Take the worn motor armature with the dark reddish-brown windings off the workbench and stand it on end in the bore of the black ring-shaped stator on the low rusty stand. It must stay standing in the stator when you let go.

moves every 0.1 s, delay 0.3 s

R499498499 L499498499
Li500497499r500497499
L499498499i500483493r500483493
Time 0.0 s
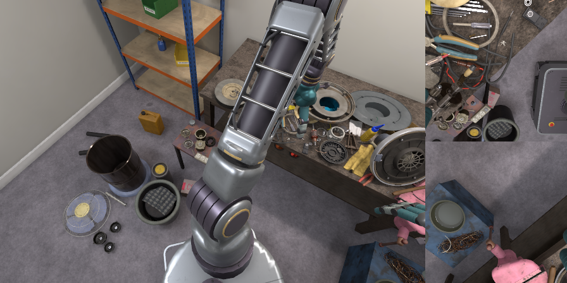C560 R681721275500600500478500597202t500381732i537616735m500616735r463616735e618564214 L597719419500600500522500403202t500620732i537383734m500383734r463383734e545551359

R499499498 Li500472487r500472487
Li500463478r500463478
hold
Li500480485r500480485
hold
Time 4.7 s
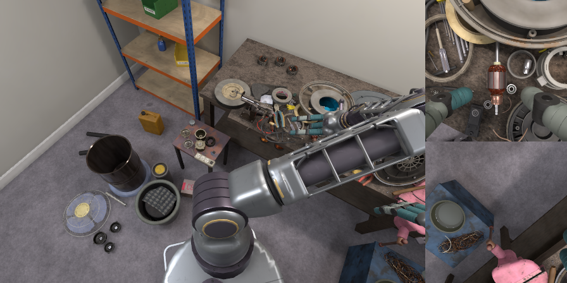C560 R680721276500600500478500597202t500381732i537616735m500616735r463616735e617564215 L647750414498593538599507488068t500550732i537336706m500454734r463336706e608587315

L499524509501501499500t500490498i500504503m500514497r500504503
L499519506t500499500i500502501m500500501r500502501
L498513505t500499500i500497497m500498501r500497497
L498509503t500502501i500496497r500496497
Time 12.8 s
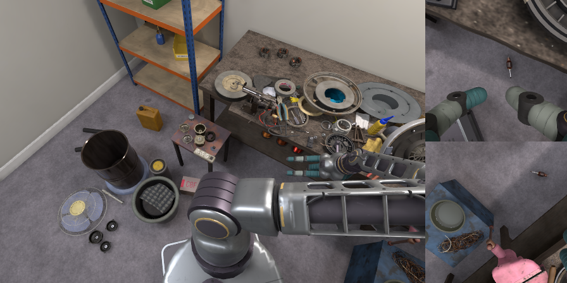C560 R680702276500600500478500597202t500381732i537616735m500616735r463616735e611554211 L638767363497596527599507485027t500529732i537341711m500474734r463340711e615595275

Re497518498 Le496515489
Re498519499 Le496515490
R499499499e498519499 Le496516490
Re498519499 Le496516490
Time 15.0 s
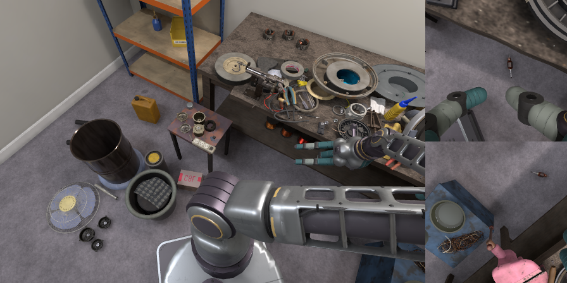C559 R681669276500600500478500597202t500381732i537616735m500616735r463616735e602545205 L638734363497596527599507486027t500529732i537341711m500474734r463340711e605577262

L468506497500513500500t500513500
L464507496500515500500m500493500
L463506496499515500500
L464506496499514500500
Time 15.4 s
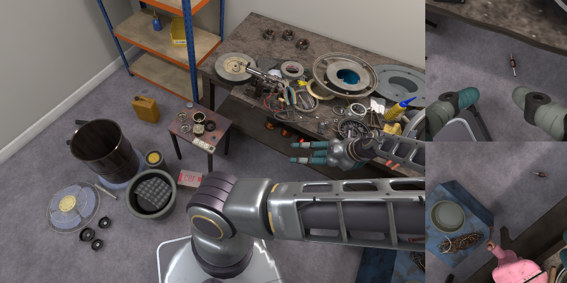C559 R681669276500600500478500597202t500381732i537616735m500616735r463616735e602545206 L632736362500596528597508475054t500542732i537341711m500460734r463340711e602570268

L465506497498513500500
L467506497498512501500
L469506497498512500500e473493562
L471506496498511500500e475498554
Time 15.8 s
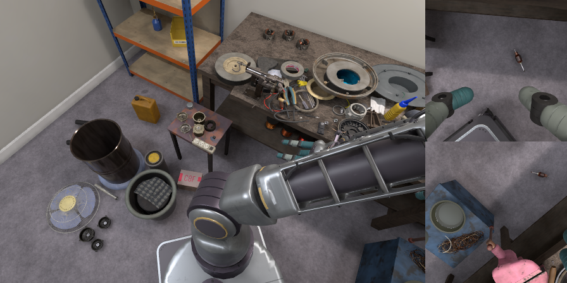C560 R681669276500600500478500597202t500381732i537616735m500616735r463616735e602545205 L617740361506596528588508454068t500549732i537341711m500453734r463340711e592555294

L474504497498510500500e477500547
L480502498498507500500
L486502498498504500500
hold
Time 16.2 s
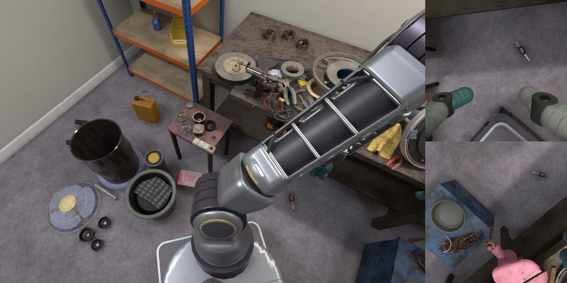C560 R681669276500600500478500597202t500381732i537616735m500616735r463616735e602545205 L605742359511596527578508438068t500549732i537341711m500453734r463340711e579549321

hold
L499498499
hold
hold
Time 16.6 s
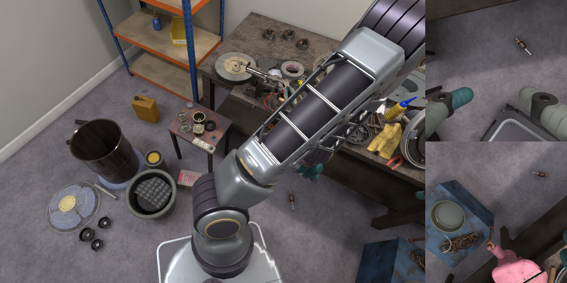C560 R681669276500600500478500597202t500381732i537616735m500616735r463616735e602545205 L599744359514596525572507432068t500549732i537341711m500453734r463340711e574550331

L499499499500501501500
L499501499500503501500
L499503498500505502500
L499505497499508503500
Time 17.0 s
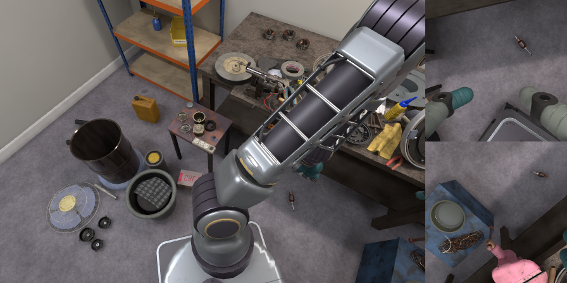C560 R681669276500600500478500597202t500381732i537616735m500616735r463616735e602545205 L599744359513596524573507432068t500549732i537341711m500453734r463340711e573549331

L499507495499511504500
L498509495499513504500
L497511494498515505500
L496513494498518507500
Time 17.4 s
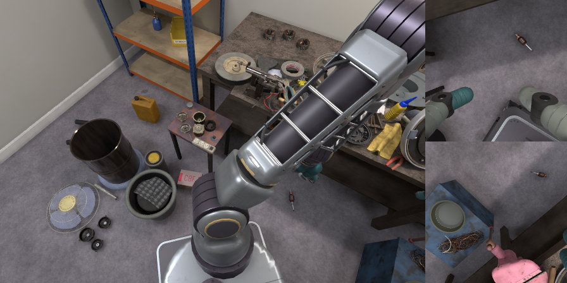C560 R681669276500600500478500597202t500381732i537616735m500616735r463616735e602545205 L599745358512597522567509426068t500549732i537341711m500453734r463340711e575551331

L495515494498520507500
L494517493497522508500
L490518492496524509500
L488519493496527510500
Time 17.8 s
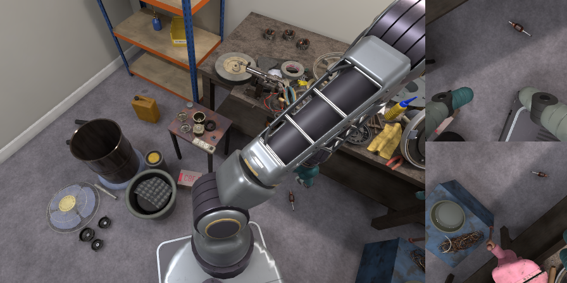C560 R681669276500600500478500597202t500381732i537616735m500616735r463616735e602545205 L598751356509598518548511413068t500549732i537341711m500453734r463340711e580555331

L484520494495529510500
L482521494494530510500
L478522495493531511500
L476521496493532512500e521528500
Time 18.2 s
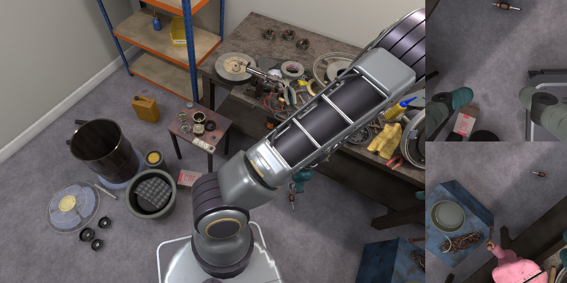C560 R681669276500600500478500597202t500381732i537616735m500616735r463616735e602545205 L594760353501599511511510401068t500549732i537341711m500453734r463340711e587562331

L473521497492534512500e522530498
L470520498491535513500e521532498
L466520501490536514500e520534499
L463518504489536514500e519534498
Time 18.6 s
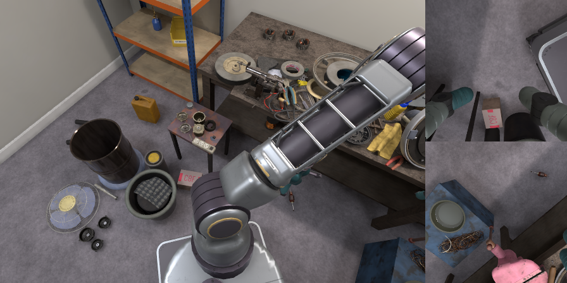C560 R681669276500600500478500597202t500381732i537616735m500616735r463616735e602545205 L585770351488599503463498407068t500549732i537341711m500453734r463340711e593573334

L461516506488536514500e519535497
L460514508487536515500e518536497
L460512511486536516500e518538496
L460510514485535516500e517539495
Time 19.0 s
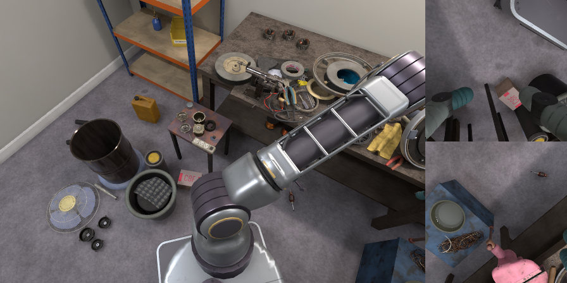C560 R681669276500600500478500597202t500381732i537616735m500616735r463616735e602545205 L570779351469595499423474441068t500549732i537341711m500453734r463340711e600585335

L460507517484535516500e515539495
L461505519483534517500e514539494
L463504521483533517500e513539493
L465502523483531517500e512539493
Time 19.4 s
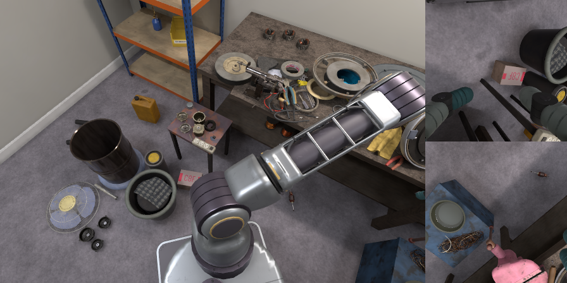C560 R681669276500600500478500597202t500381732i537616735m500616735r463616735e602545205 L553784356448586500414448497068t500549732i537341711m500453734r463340711e606600336

L467500524484530517500
L470498525484528517500
L473498526484527518500e508537491
L477497527484525518500e507535491
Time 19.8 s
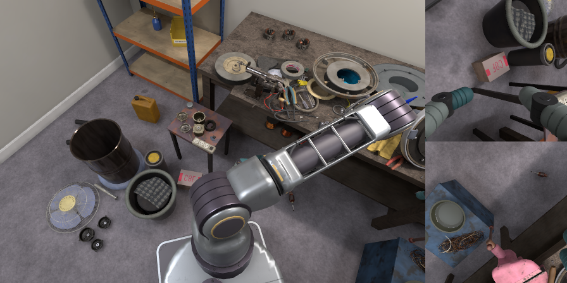C560 R681669276500600500478500597202t500381732i537616735m500616735r463616735e602545205 L536786365430571507441437551068t500549732i537341711m500453734r463340711e609615337

L480497525484524517500e507535492
L483496525485522516500e504533492
L486497524487520516500
L489496522488518515500
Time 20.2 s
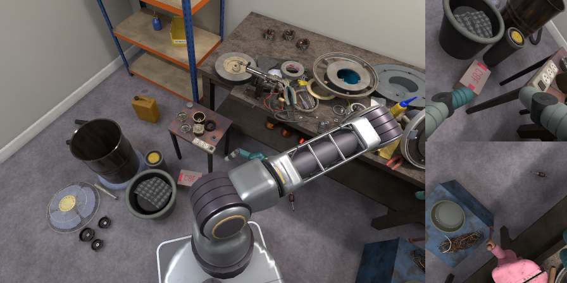C560 R681669276500600500478500597202t500381732i537616735m500616735r463616735e602545205 L524786377419555520484447583068t500549732i537341711m500453734r463340711e611630337

L492496520489516514500
L493496518490514513500
L496497517491513512500
L496497514492511511500
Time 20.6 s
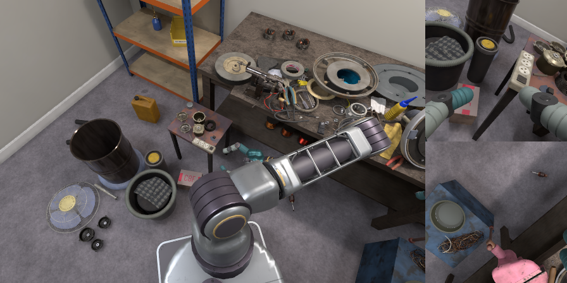C560 R681669276500600500478500597202t500381732i537616735m500616735r463616735e602545205 L517784388415541533520468593068t500549732i537341711m500453734r463340711e612641335

L497498512494509509500
L498498510495508507500
L499498507496506505500
L499497504498504504500
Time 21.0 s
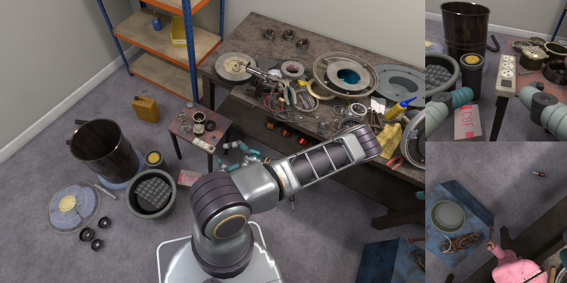C560 R681669276500600500478500597202t500381732i537616735m500616735r463616735e602545205 L515783396415531542541489590068t500549732i537341711m500453734r463340711e611649335

L500497503499502502500
L500498501
hold
hold
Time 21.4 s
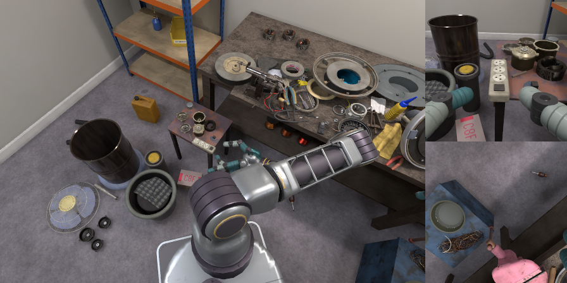C560 R681669276500600500478500597202t500381732i537616735m500616735r463616735e602545205 L515783400416526548549500587068t500549732i537341711m500453734r463340711e611653334

hold
hold
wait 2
L500499499
hold
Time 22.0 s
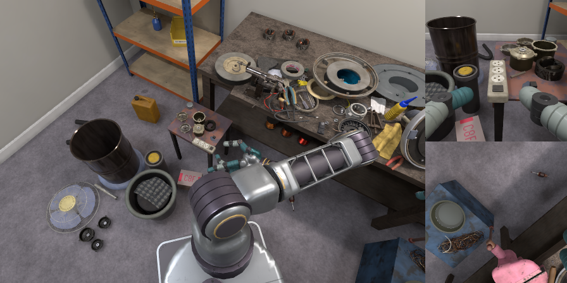C560 R681669276500600500478500597202t500381732i537616735m500616735r463616735e602545205 L515783400416526548550500587068t500549732i537341711m500453734r463340711e611654334

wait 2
L497502502500501500500t500495500i500495496m500505500r500495496
L493507504
L486515507t500499500m500501500
L482521510t500493499i500501500m500510498r500501500
L478523513t500499500i500499499m500501500r500500499
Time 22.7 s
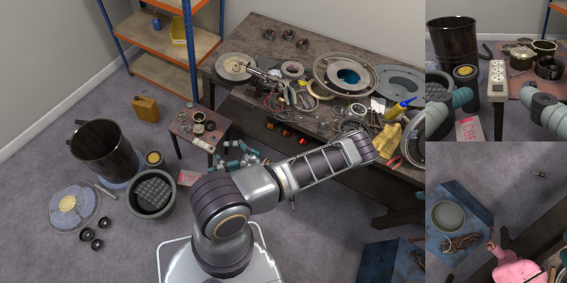C560 R681669276500600500478500597202t500381732i537616735m500616735r463616735e602545205 L515783401417526549550500586067t500549732i537340710m500454734r463340710e611654334

L478522513t500494499i500503502m500509499r500503502
L480516511t500501500i500498498m500497501r500498498
L485510509i500499499
L489505506
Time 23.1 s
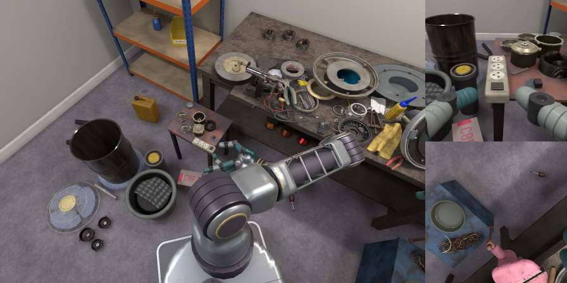C560 R681669276500600500478500597202t500381732i537616735m500616735r463616735e602545205 L508792405416525548550500587054t500543731i537338708m500461733r463338708e607664337

L491503504
hold
hold
hold
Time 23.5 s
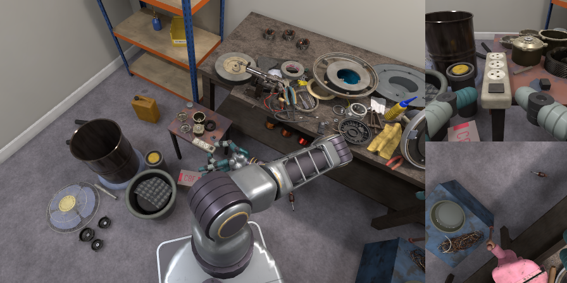C560 R681669276500600500478500597202t500381732i537616735m500616735r463616735e602545205 L501798409416525548550500587056t500544731i537336706m500459734r463337707e603671340

hold
L499498500t500498500m500502500
Lt500493500m500508500
Lt500489500m500512500
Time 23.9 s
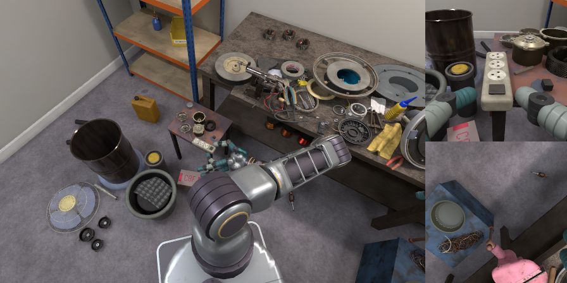C560 R681669276500600500478500597202t500381732i537616735m500616735r463616735e602545205 L500798410417526549551500586057t500544731i537336706m500459734r463336707e603672340

Lt500489500
Lt500496499i500503503m500508498r500502502
Lt500488495i500509507m500522491r500505505
Lt500479491i500510508m500537484r500509508
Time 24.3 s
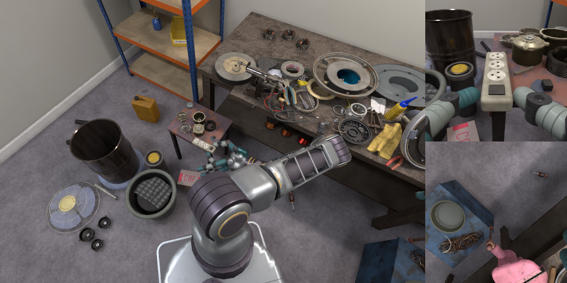C560 R681669276500600500478500597202t500381732i537616735m500616735r463616735e602545205 L500798410417526549551500586045t500538731i537336706m500465734r463336707e603672340

Lt500476491i500510508m500538484r500510508
Lt500474491i500510507m500538484r500510508
Li500510507r500510507
Li500511507r500511507
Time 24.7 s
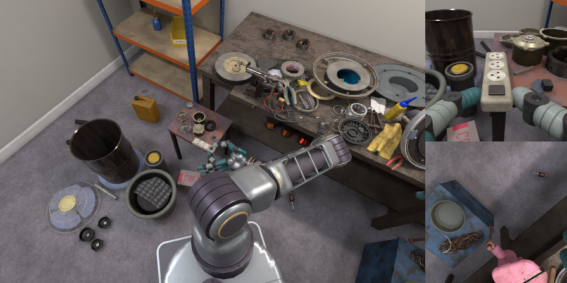C560 R681669276500600500478500597202t500381732i537616735m500616735r463616735e602545205 L500798410417526549551500586040t500536731i537343713m500468734r463341711e603672340

Li500511507r500511507
L500497500i500511506r500511507
L500493499i500511506r500511506
L500489499i500511506r500511506
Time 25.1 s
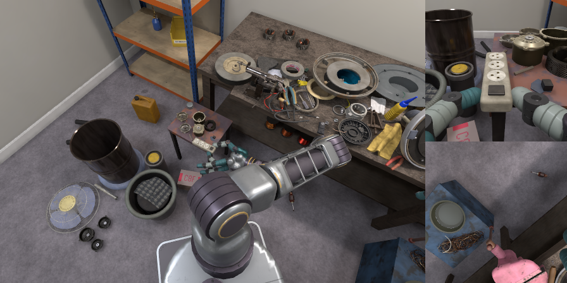C560 R681669276500600500478500597202t500381732i537616735m500616735r463616735e602545205 L500798410417526549551500586039t500535731i537355721m500468734r463354720e603672340

L499486499i500509505r500510505
L499485500i500507504r500508504
L500486499
L500487499
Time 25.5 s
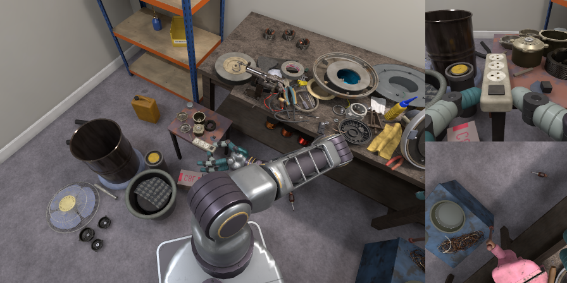C560 R681669276500600500478500597202t500381732i537616735m500616735r463616735e602545205 L500796410417526549551500586039t500535731i537369729m500468734r463367728e604670340

L500491499
L499495500501499501500
hold
hold
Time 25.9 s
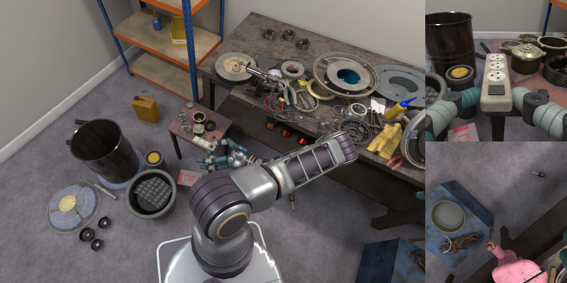C560 R681669276500600500478500597202t500381732i537616735m500616735r463616735e602545205 L500791410417527549551500586039t500535731i537375732m500468734r463375732e606665340

L502498492
L507497483501499499500
L513496473501498498500
L517495466502497497500
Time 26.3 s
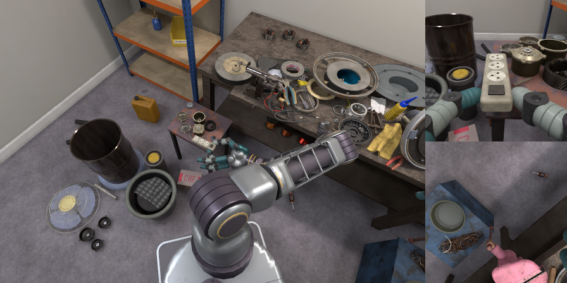C560 R681669276500600500478500597202t500381732i537616735m500616735r463616735e602545205 L500791410416526548550500587039t500535731i537375732m500468734r463375732e605665340

L521495459502495496500
L525496457503493495500
L530500461504490493500
L534505468505488491500
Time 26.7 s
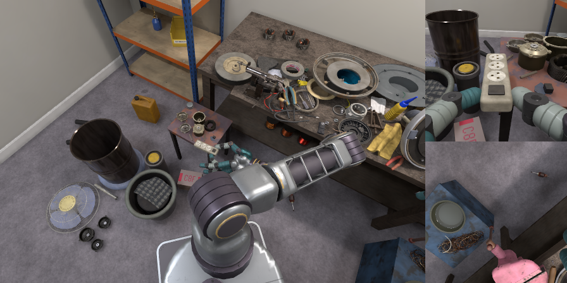C560 R681669276500600500478500597202t500381732i537616735m500616735r463616735e602545205 L505790400416528547548497588039t500535731i537376733m500468734r463375732e609661335

L534508480505486489500e497482513
L533511489505486488500
L532512493505485488500
L531512494505485488500
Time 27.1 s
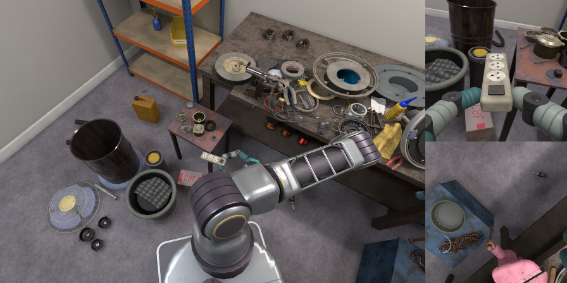C560 R681669276500600500478500597202t500381732i537616735m500616735r463616735e602545205 L517791384415535539537487592039t500535731i537376733m500468734r463375732e612652332

L531511495505486488500
L531512495505487488500
L531512495506487487500
L531512495506487487500
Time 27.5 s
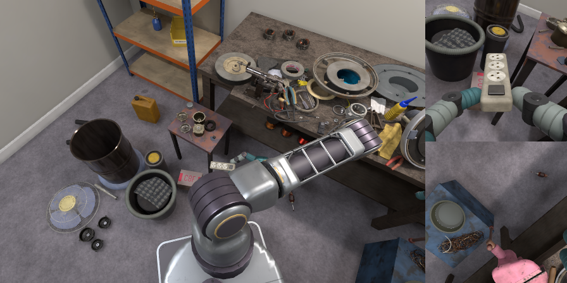C560 R681669276500600500478500597202t500381732i537616735m500616735r463616735e602545205 L531797379416547525515475596039t500535731i537376733m500468734r463375732e610645339

L530511495505487487500
L531511495505487487500
L531511494505486487500
L531511494505487487500
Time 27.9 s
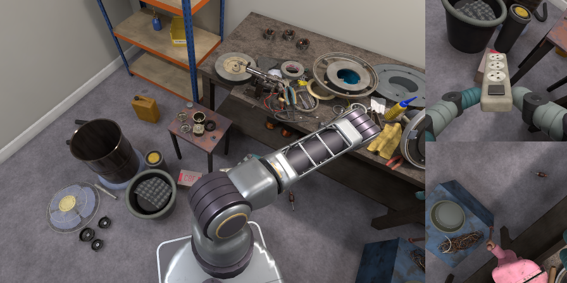C560 R681669276500600500478500597202t500381732i537616735m500616735r463616735e602545205 L544803376421560515492466594039t500535731i537376733m500468734r463375732e607640344

L530512494505487487500
L531512494505487487500
L532513493505487487500
L534514493505487487500
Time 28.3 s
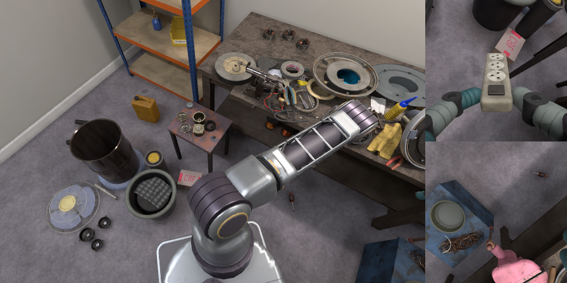C560 R681669276500600500478500597202t500381732i537616735m500616735r463616735e602545205 L558809374431573506468463587039t500535731i537376733m500468734r463375732e605636349

L536516493505487487500
L537518493505487487500
L539520492505488487500
L541521491506488487500
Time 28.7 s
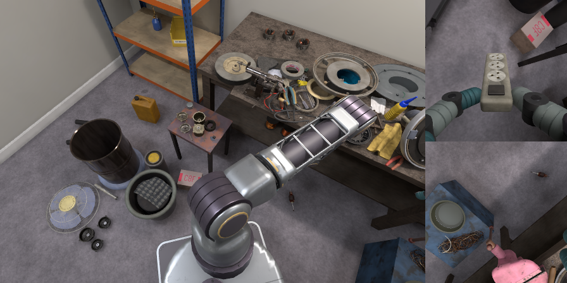C560 R681669276500600500478500597202t500381732i537616735m500616735r463616735e602545205 L572816371445584500445464575039t500535731i537376733m500468734r463375732e603634351

L542523491506488487500
L542524491505489487500
L543525492505489487500
L543525491505489488500
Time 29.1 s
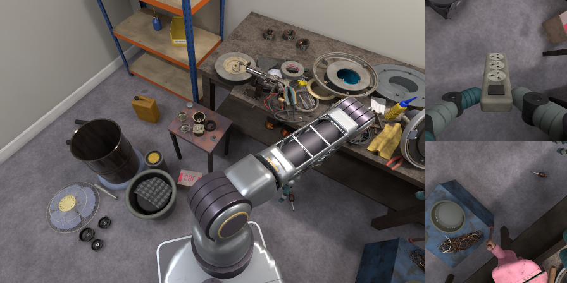C560 R681669276500600500478500597202t500381732i537616735m500616735r463616735e602545205 L589825368461592499426469560039t500535731i537376733m500468734r463375732e604637350

L544525491505490488500
L544525491505490488500
L543525491505490487500
L542525491505490487500
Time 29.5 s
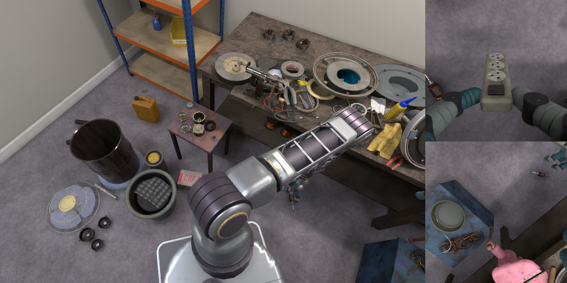C560 R681669276500600500478500597202t500381732i537616735m500616735r463616735e602545205 L608837365476597500413478543039t500535731i537376733m500468734r463375732e606645346

L543525491505490487500
L543526491506490488500
L543526492506490488500
L542525491506491488500
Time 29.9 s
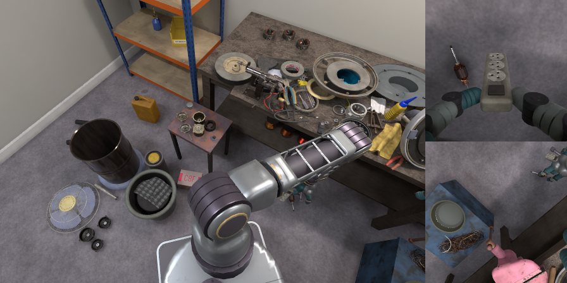C560 R681669276500600500478500597202t500381732i537616735m500616735r463616735e602544205 L627849362491599505404490527039t500535731i537376733m500468734r463375732e608655339

L540523492505492488500
L535520491505492489500
L526515494505494491500
L519509495504497493500
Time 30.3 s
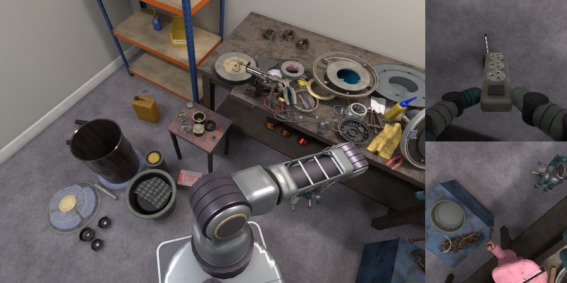C560 R681669276500600500478500597202t500381732i537616735m500616735r463616735e601544205 L646861359504599511401502511039t500535731i537376733m500468734r463375732e610669328

L509503497502499496500
L503499499
hold
hold
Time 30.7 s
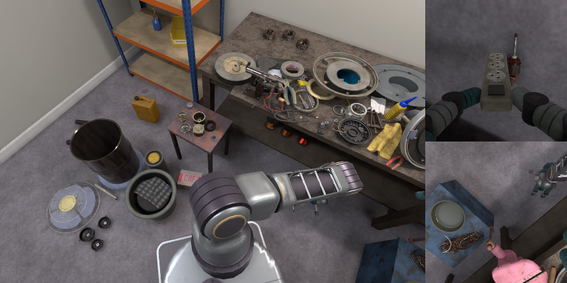C560 R681669276500600500478500597202t500381732i537616735m500616735r463616735e601544205 L658868356513598517401513502039t500535731i537376733m500468734r463375732e609680317

L499498499500501499500
L499499499
L498504500
L497510500
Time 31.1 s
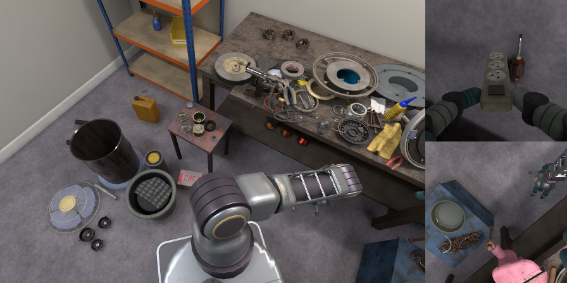C560 R681669276500600500478500597202t500381732i537616735m500616735r463616735e602545205 L659869356514597518401514502039t500535731i537376733m500468734r463375732e609681316

L494517499500500499500
L494521499501500498500
L494520499
L496516499
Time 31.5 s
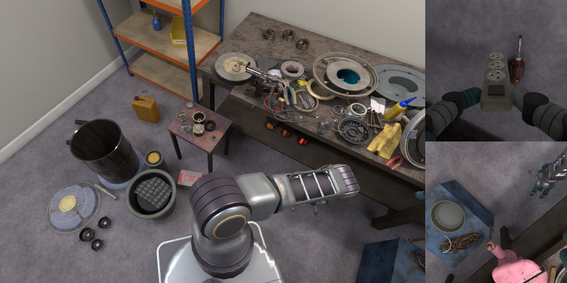C560 R681669276500600500478500597202t500381732i537616735m500616735r463616735e602545205 L658871356514597517401514502039t500535731i537376733m500468734r463375732e608684317

L497510499
L496507499
L496505500
L495505500
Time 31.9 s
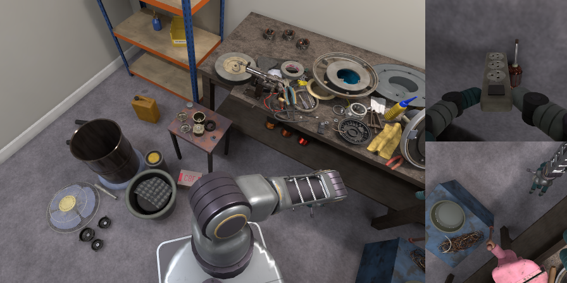C560 R681669276500600500478500597202t500381732i537616735m500616735r463616735e601545205 L656881356515597518401515502039t500535731i537376733m500468734r463375732e603694316

L494504500
L494502500
L493500500500501501500
L491498499
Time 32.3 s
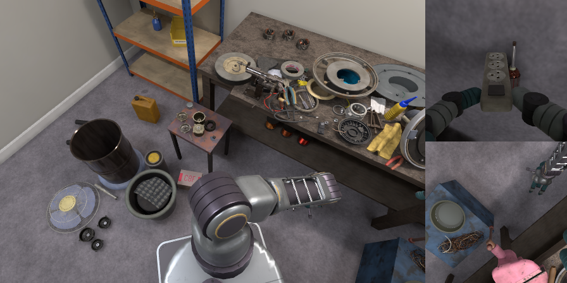C560 R681669276500600500478500597202t500381732i537616735m500616735r463616735e602545205 L654884356515597518401515502039t500535731i537376733m500468734r463375732e600698316

L491497500500500502500
L490498500
L492498500500500502500
L491497500500500503500
